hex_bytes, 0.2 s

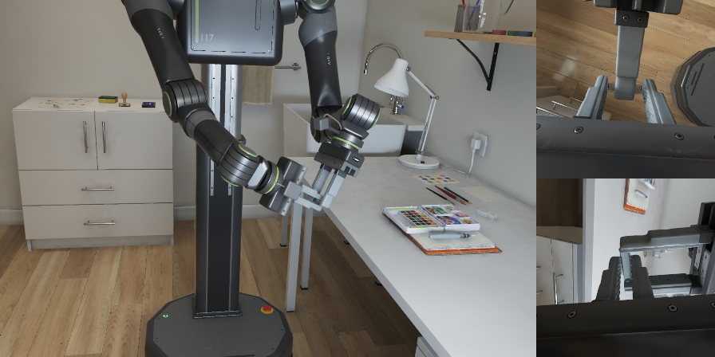R 126 374 1016, 82 46 35, 38 -88 27, 12. L 131 368 1020, -38 89 -26, -43 8 90, 40. Camera 562, 2 31 95, 100 -5 0

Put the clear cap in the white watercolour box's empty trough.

7FD8037FC8028097FE8A6800800800800800800AF8
